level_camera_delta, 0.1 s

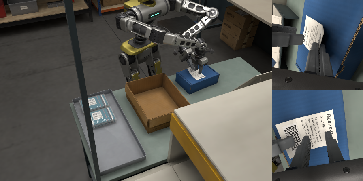R 412 1074 1425, 8 100 5, 49 1 -87, 28. L 384 1094 1480, 40 57 -72, -28 82 50, 0. Base. Camera 1200, 0 66 75, 100 0 0

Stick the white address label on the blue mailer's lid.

R500500500500500499500 L499506500500500500500 B500500500
